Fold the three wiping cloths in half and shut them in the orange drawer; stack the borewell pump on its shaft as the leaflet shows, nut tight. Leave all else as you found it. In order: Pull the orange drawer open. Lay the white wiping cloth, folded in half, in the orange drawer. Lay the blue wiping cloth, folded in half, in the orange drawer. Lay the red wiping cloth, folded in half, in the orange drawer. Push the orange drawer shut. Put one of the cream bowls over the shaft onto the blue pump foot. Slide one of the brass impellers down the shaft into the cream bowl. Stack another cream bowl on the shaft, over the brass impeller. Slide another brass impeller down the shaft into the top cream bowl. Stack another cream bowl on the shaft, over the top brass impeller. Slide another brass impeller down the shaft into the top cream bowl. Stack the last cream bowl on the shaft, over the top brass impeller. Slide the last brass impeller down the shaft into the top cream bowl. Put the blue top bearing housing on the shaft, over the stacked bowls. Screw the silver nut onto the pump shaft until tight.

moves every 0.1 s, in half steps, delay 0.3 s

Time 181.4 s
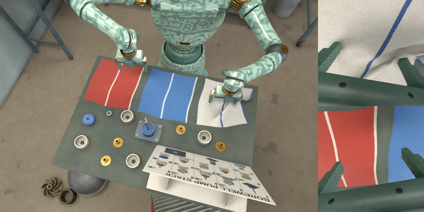C566 R460726395501600500600499491110e407658443 L569750363500600500600500491110e626710404

hold
L501498498
L500496494
R499498502 L500494487
L504490482500500500487
L509482474
L516474465499500502466
L526470462497498501500
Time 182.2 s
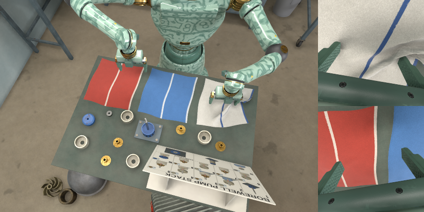C566 R460726395501600500600499491110e407658443 L569750361500600500600500491110e626709404

L537468460498496499473
L545472456500492500500
L549482458500486500481
L548494460498484499500
L544502465498484499492
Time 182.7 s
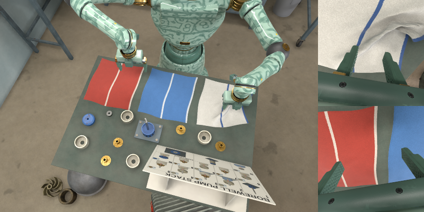C566 R460726395501600500600499491110e407658444 L576742350500600500600500493047e625705402

L532506475498486499500e494508498
L521506482498488499500
L512504491
L506500496
hold
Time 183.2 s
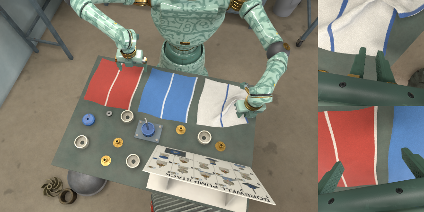C566 R460726395501600500600499491110e407658444 L587742341500600500600500507020e624703401

hold
hold
L499500502
hold
L499498502
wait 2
L499500502
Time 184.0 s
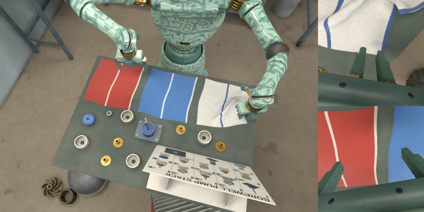C566 R460726395501600500600499491110e407658444 L588743340500600500600500508020e624704401

L501504503
L502510505
L502520505
L502528507
L502528507
L502522505
L501514503
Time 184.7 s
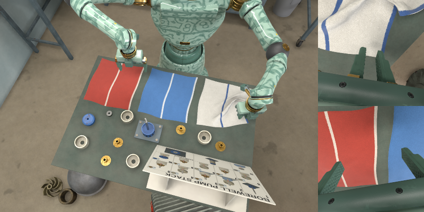C566 R460726395501600500600499491110e407658444 L588745341500600500600500508020e624705402

L500510500
L499506502
L499502502
hold
hold
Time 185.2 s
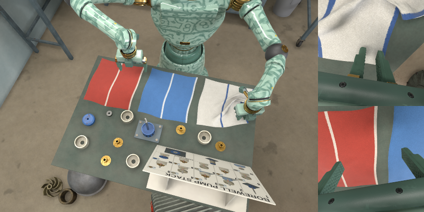C566 R460726395501600500600499491110e407658444 L589751341500600500600500508020e625709403

L499502502
L499504502
hold
hold
L501502498
L501502496500502500500
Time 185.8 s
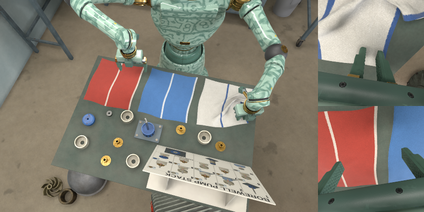C566 R460726395501600500600499491110e407658444 L588752342500600500600500508020e625709403

L501502490500504500500
L501502485500506500500
L500500481500508500500
L499500478498510499500
L500500477497510501500
L500500477497510501500
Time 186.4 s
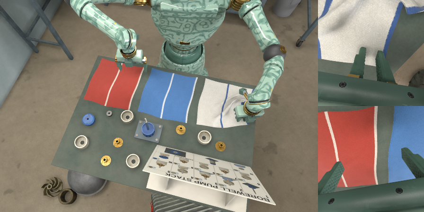C566 R460726396501600500600499491110e407658444 L589752339500600501600500505020e623709402

L499500478500510500500
L499500478500510500500
L499500478498510499500
L499500478498510499500
L500500477498510499500
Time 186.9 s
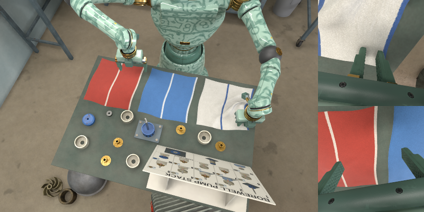C566 R460726395501600500600499491110e407658444 L588752333500600501600500495020e617708399

L499500478498508499500
L499500478497510501500
L499500478497510501500
L500500481498508499500
L499500485498506499500
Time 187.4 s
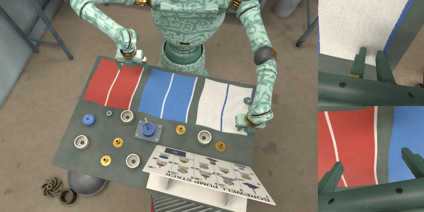C566 R460726395501600500600499491110e407658444 L588752328500600501599500486020e610705396

L500500489498504499500
L500498494500504500500
hold
L501500498
hold
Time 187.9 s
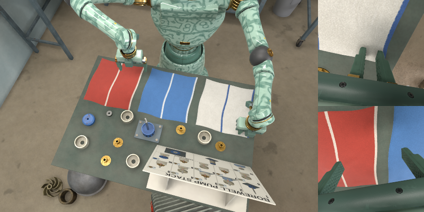C566 R460726395501600500600499491110e407658444 L588752324500600500598500480020e604702394

hold
L499494502
L499488502
L499480504
L498472506
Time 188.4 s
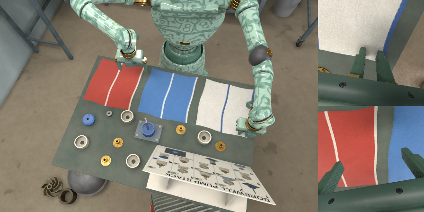C566 R460726395501600500600499491110e407658444 L588752323500600500598500479020e602701394

L497468509498502499500
L493466513498508499503
L488474517497514497500
L482480521495520496500
L476486526494526494500
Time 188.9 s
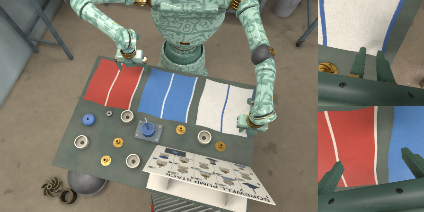C566 R460726395501600500600499491110e407658444 L587745324500600499597500477020e605700394

L475490527494528494504
L473494529494530494500
L472494531494532494503
L472494531493532495500
L473494529493530495500
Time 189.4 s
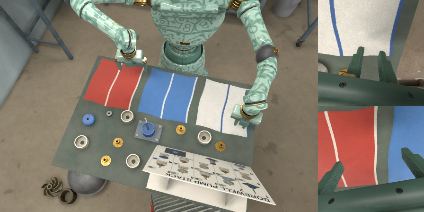C566 R460726395501600500600499491110e407658444 L581741330504600492590493457027e611703396

L473494529494530494500
L471492528492532493505
L470492530492532493500
L470492530494530494500e502514505
L471492528494530494500
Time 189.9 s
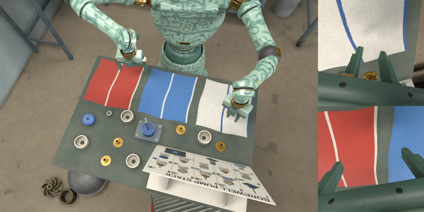C566 R460726395501600500600499491110e407658444 L574739338506598483573484433035e616707399

L471494528493532495505
L473492529491532495500
L473492529492530493500
L471494528494530494500
L469492529494532494505
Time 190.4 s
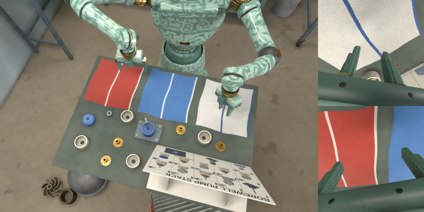C566 R460726395501600500600499491110e407658444 L566737346505596473548474416040e617710400

L470492530492530493500
L470492530491530495500
L471492528493530495500e490516503
L471492528494530494504
L474494525494528494500
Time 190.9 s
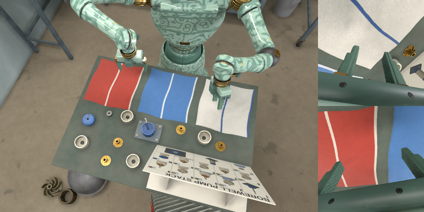C566 R460726395501600500600499491110e407658444 L557735354502593465520465409045e617712401

L478494520493522495500
L486496516494516498500
L490498511498510499500
L496498505501504498500
hold
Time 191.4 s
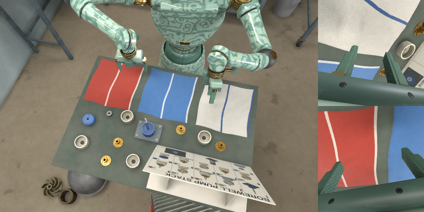C566 R460726395501600500600499491110e407658444 L550733360497591458495458409049e615714401

hold
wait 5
B497500499
B489501496
L501496503 B478503493
B466505489
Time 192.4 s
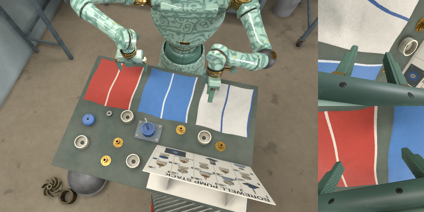C566 R460726395501600500600499491110e407658444 L550733361497591458492458410049e615714401

B456507485
B448508482
B443508481
B438509480
B436509479
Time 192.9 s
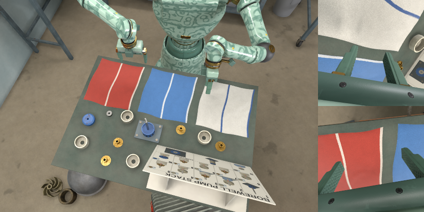C566 R460726412501600500599499487110e409658462 L548733374495591459489458410049e615714413

B438509479
B442509481
B450507483
B457506485
R500500500 B467505489
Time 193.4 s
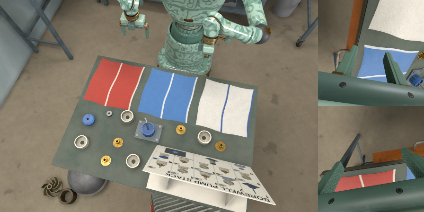C566 R461726451501600500598499480110e414658505 L547733407492591459482458411049e616714439

B478503493
B490501497
hold
hold
hold
